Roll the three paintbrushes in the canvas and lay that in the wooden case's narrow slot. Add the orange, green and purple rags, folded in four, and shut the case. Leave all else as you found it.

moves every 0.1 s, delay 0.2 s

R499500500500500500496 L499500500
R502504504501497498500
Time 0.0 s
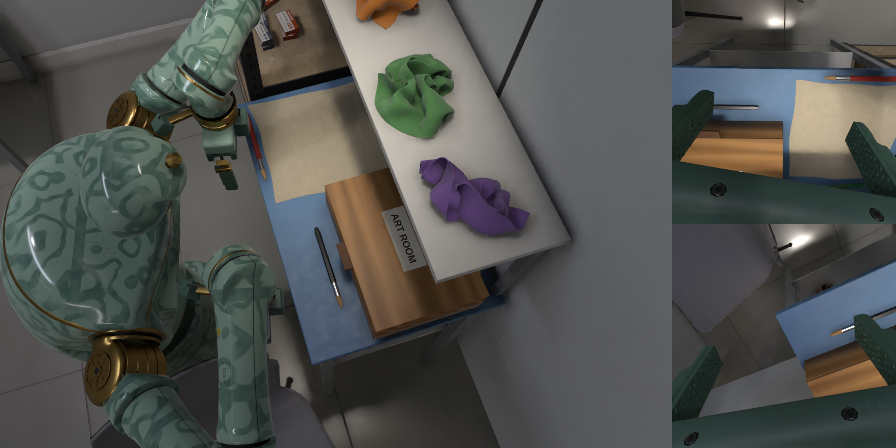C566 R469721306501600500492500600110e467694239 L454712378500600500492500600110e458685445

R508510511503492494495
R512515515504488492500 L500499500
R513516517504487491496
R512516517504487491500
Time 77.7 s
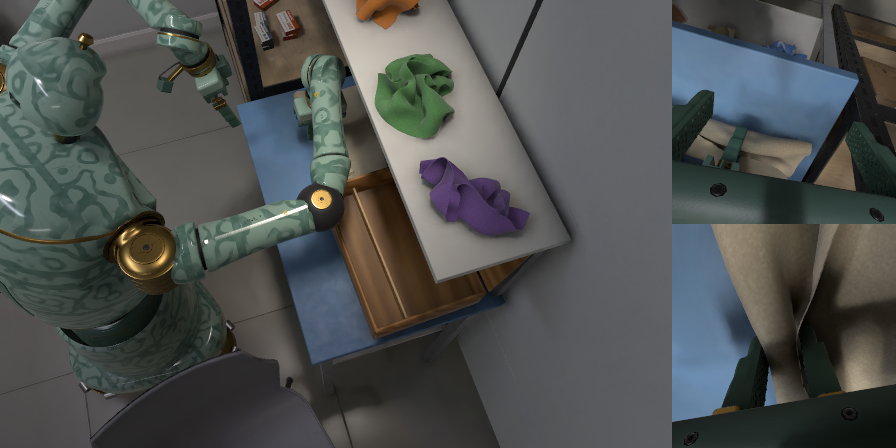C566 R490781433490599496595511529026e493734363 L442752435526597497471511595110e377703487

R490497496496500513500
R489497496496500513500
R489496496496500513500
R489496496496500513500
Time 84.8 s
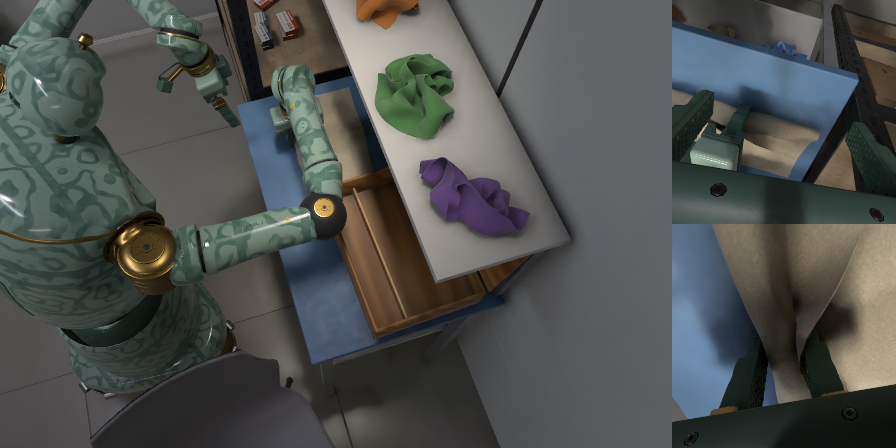C566 R479783430500600500596500529026e494735359 L442752435526597497471511595110e377703487

hold
hold
hold
hold
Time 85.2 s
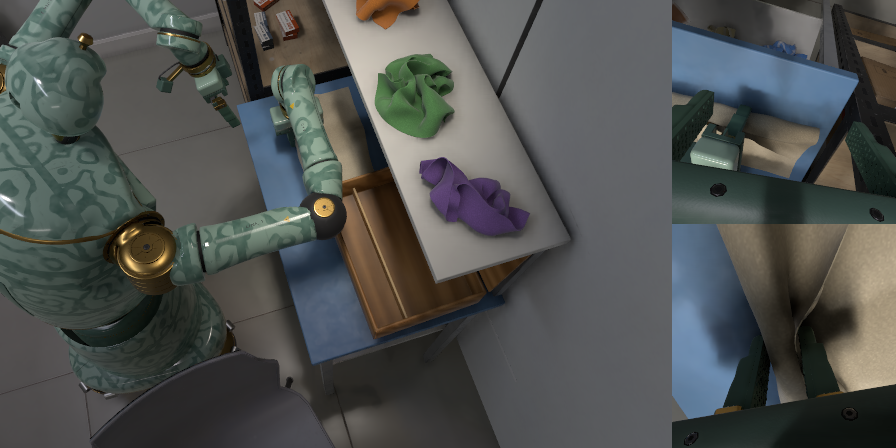C566 R479783430500600500596500529025e494735359 L442752435526597497471510595110e377703487

hold
R495500498500499500500
R490500496500497500500
R488500495500496500500
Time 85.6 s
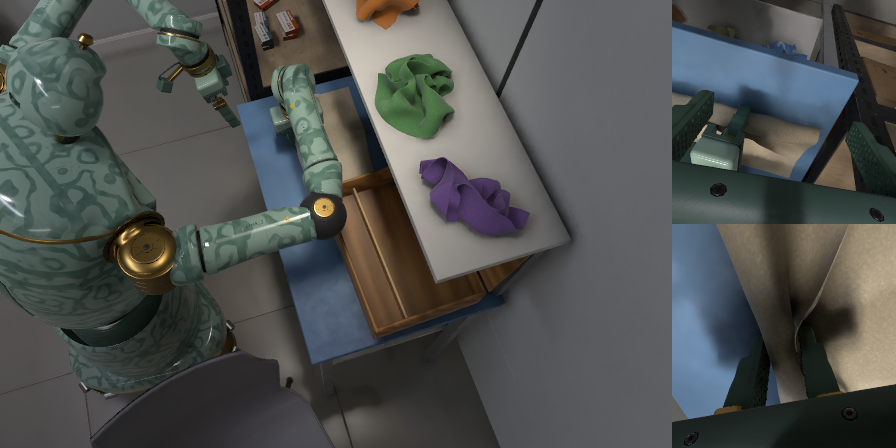C566 R479783430500600500596500529025e494735359 L442752435526597497471511595110e377703487

R488500496500497500496
R488500496500497501500
R487500496500496501500
R488500496500496500500
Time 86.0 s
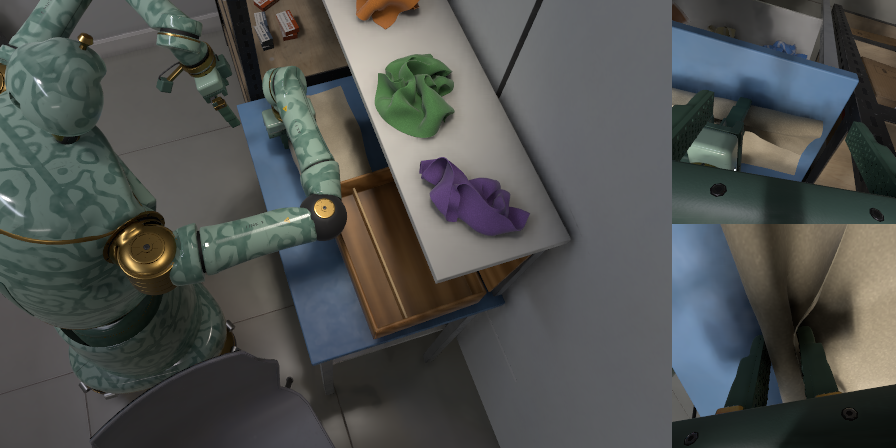C566 R475783428501600501594499534023e494735359 L442752435526597497471511595110e377703487

R489501496499497500500
R492501497499498500497
hold
hold
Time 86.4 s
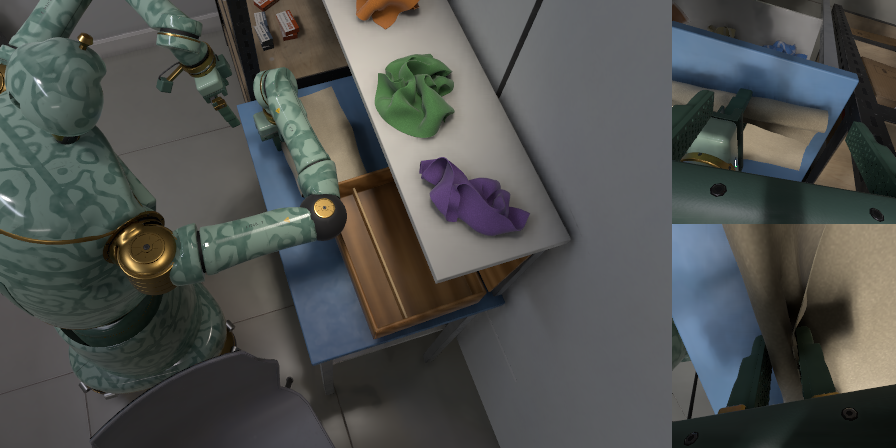C566 R470783427501600500592499538021e494735359 L442752435526597497471511595110e377703487

R500501500500500501496
R500501500500500501509
hold
hold
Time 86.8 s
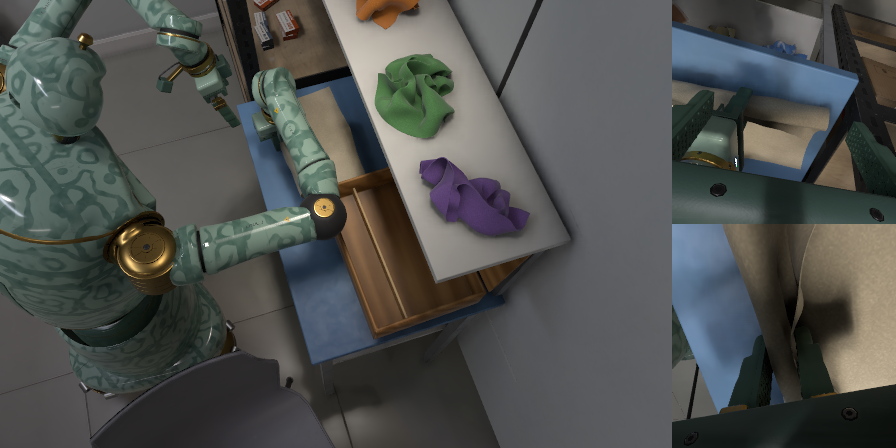C566 R470783427500600500592500539020e494735359 L442752435526597497471510595110e377703487

hold
hold
R500500500500500501496
R500498500497500506500
